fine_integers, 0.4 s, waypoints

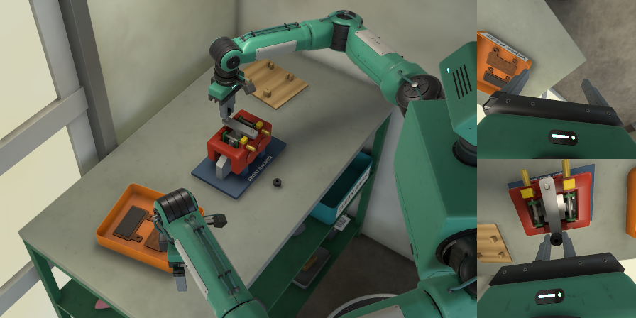R 544 -476 186, 0 0 -100, 60 80 0, 23. L 653 46 202, 0 0 -100, 0 100 0, 110. Base. Camera 545 810 1415, -2 -67 -74, -100 3 0
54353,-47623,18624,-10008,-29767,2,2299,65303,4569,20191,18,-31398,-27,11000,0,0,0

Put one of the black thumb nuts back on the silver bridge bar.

54353,-47623,17624,-10124,-29825,129,0,65300,4567,20193,15,-31408,-8,11000,22,26,4
